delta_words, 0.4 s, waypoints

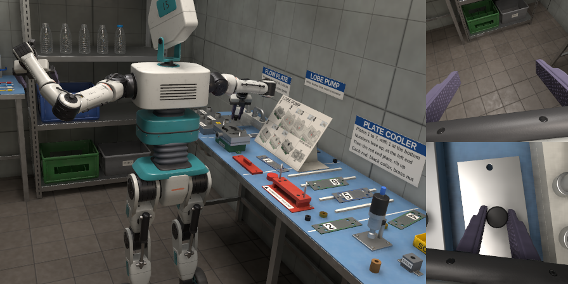R 212 795 2526, -8 92 39, 98 0 20, 33. L -716 499 1835, -6 66 74, 98 -10 17, 128. Base. Camera 833, 3 36 93, 100 -9 0

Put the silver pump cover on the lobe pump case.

R left 6 up 79 near 9 tipaway 1 close 33 L left 1 down 1 near 2 tipaway 0 B500500500
